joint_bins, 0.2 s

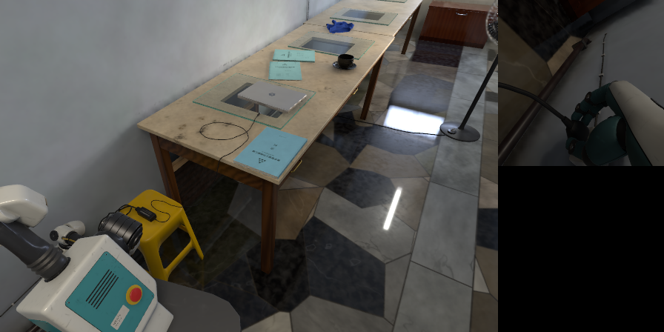R joints 53 11 69 46 -72 -93, 671 -229 342, 33 -6 -94, 21 98 1, 22, tips 16 28 124, 24 64 125, 7 67 124, -10 43 56, -22 42 51. Torso joints 22. Base. Camera -403 222 1579, 24 -72 -65, -95 -30 -2

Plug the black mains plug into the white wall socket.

134 128 121 128 124 129 20 128 128 128 128 128 128 128 128 128 128 128 128 128 128 128 128 128 128 128
